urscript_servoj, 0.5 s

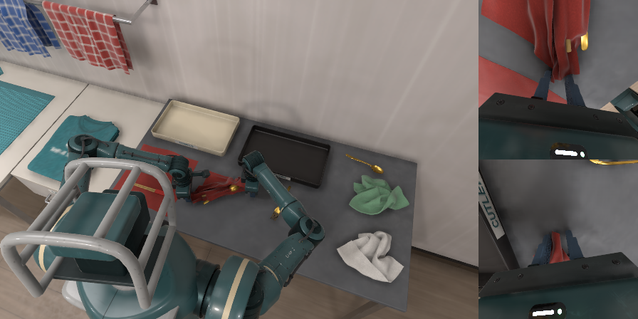R joints 60 24 -72 80 -118 90 132, 504 -113 14, 1 -1 -100, -98 -18 -1, 29. L joints 80 35 -106 106 75 -71 3, 403 121 14, 0 0 -100, -95 -32 0, 29. Torso joints 446. Base. Camera -62 -287 1122, 52 21 -83, 34 -94 -3
servoj([1.0485, 0.4160, -1.2549, 1.4038, -2.0623, 1.5744, 2.3047]) # right
rq_move(187) # right
servoj([1.4004, 0.6091, -1.8532, 1.8577, 1.3157, -1.2475, 0.0599]) # left
rq_move(188) # left
set_torso([0.446])
set_base([0.000, 0.000, 0.0000])

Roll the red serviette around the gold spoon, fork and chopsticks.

servoj([1.0589, 0.3918, -1.2543, 1.3443, -2.0599, 1.5626, 2.2739]) # right
rq_move(254) # right
servoj([1.3989, 0.6078, -1.8530, 1.8546, 1.3156, -1.2464, 0.0583]) # left
rq_move(241) # left
